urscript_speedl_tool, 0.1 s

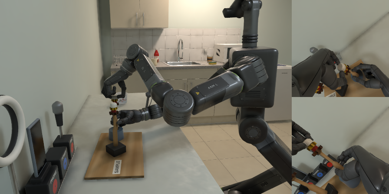R -140 365 877, -47 9 -88, -88 0 47, 11, tips 15 32 124, 25 58 126, 5 59 125, -10 43 56, -22 42 51. L -142 257 870, -1 100 0, 100 1 4, 10, tips 19 -29 106, 18 -63 107, 6 -45 70, -10 -41 62, -22 -41 56. Base. Camera 453, 0 27 96, 100 1 0

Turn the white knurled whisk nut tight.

speedl(in_tool([0.000, 0.000, 0.000, 0.00, 0.00, 0.00]), a=5) # right
rq_move(255) # right
set_thumb([0.000, 0.000, 0.000]) # right
set_index([0.000, 0.000, 0.000]) # right
set_middle([0.000, 0.000, 0.000]) # right
set_ring([0.000, 0.000, 0.000]) # right
set_little([0.000, 0.000, 0.000]) # right
speedl(in_tool([0.000, 0.000, 0.000, 0.00, 0.00, 0.00]), a=5) # left
rq_move(255) # left
set_thumb([-0.018, -0.002, -0.001]) # left
set_index([0.008, 0.010, -0.001]) # left
set_middle([0.000, 0.000, 0.000]) # left
set_ring([0.000, 0.000, 0.000]) # left
set_little([0.000, 0.000, 0.000]) # left
set_base([0.000, 0.000, 0.00])
